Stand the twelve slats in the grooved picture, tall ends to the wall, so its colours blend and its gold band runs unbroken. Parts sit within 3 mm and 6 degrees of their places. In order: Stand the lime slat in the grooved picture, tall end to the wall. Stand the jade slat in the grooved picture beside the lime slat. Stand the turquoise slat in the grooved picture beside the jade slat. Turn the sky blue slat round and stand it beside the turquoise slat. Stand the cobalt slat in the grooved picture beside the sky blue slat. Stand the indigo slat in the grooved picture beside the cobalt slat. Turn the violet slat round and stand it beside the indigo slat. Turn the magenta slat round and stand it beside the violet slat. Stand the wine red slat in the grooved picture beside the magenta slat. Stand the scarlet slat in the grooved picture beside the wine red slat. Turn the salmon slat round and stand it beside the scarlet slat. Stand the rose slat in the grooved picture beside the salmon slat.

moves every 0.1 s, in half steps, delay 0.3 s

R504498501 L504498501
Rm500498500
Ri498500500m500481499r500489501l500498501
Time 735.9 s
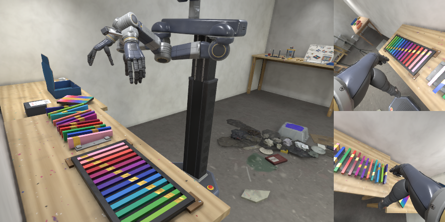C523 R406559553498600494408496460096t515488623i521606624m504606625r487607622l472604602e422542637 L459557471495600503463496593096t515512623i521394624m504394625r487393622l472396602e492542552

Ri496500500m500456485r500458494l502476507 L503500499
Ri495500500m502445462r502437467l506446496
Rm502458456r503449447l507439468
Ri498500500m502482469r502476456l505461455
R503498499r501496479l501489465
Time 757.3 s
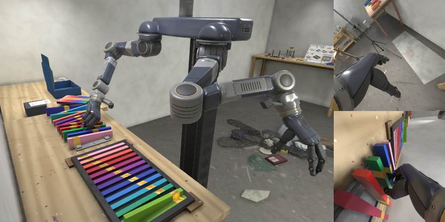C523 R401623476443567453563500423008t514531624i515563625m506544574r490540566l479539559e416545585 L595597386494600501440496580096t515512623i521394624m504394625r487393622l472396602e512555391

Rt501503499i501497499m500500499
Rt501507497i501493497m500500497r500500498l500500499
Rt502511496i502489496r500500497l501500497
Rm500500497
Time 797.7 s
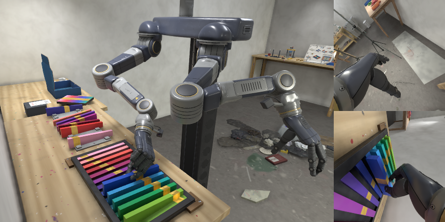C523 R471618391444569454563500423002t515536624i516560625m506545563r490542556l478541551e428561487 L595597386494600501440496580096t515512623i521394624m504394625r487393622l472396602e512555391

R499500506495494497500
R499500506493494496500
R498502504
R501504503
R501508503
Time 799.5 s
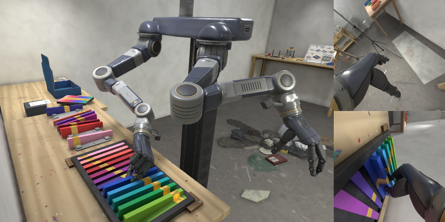C523 R471622392447568450566496425003t515535624i515561625m506545563r490543556l478541551e427565490 L595597386494600501440496580096t515512623i521394624m504394625r487393622l472396602e512555391

R500472504
R497456505e487470495
R492448512t500498500i500499500m500499504r500498503l500500502e480464499
R472462528i499500500r500499503l500499503e467476521
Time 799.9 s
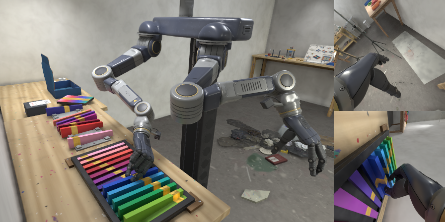C523 R471619392447568450566496425006t515533624i516563625m506545563r490543556l478541551e426563490 L595597386494600501440496580096t515512623i521394624m504394625r487393622l472396602e512555391

R448484550t500498500m500499508r500498506l501498506e453490548
R424496576m500500505r500500504e438494578
R406498593502502501500m500500504r500499503l500500503e429488605
R397498602m500500502r500500502l500500502e434482621
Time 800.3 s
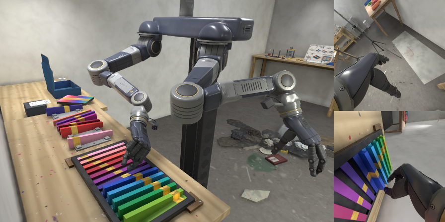C523 R467611396447568450566496425007t515531624i515563625m506544566r490542559l478541553e422558492 L595597386494600501440495580096t515512623i521394624m504394625r487393622l472396602e512555391

R395498606m500500502r500500502e444474633
R397500607m500500502r500500502l501499502e457466638
R397500607m500500502r500500502l501500501
R397500609502502501500m500500502l501500501
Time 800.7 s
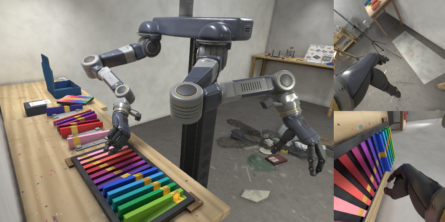C523 R443611420446568451565497424008t515531624i515563625m507544571r490541563l478539558e404555522 L595597386494600501440496580096t515512623i521394624m504394625r487393622l472396602e512555391

R399500610r500499501
R401500611r500499501
R403500612502500501500
R405500613
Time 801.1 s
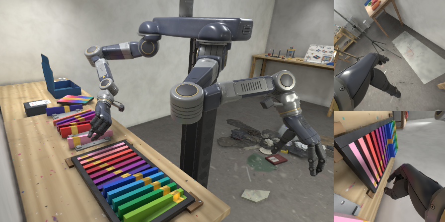C523 R423611440446568451565497424008t515531624i515563625m507544574r490541565l479539559e401548546 L595597386494600501440496580096t515512623i521394624m504394625r487393622l472396602e512555391

R406500614
R408500615502502501500
R411498618
R413498619
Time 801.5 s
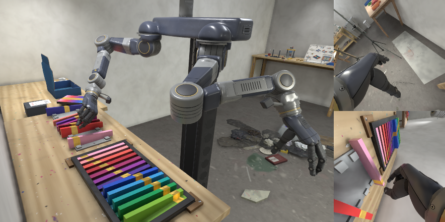C523 R401611465445568451565498424008t515531624i515563625m507544574r490540566l479539559e407536573 L595597386494600501440496580096t515512623i521394624m504394625r487393622l472396602e512555391

R415500618503500499500
R419500620
R419498620
R421498621502502501500
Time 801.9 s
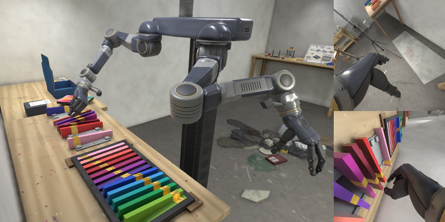C523 R381611492445569452564498423008t515531624i515563625m507544574r490540566l479539559e417527588 L595597386494600501440496580096t515512623i521394624m504394625r487393622l472396602e512555391

R422500622
R424500619e505532507
R431502609e497544501
R449514584e494552495 Le499500502
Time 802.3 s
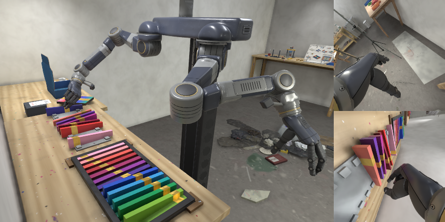C523 R363610519444569454564500423008t515531624i515563625m507544574r490540566l479539559e422525593 L595597386494600501440496580096t515512623i521394624m504394625r487393622l472396602e512555391

R467526557e492548489
R483526529e490536488
R494518508
R500508500
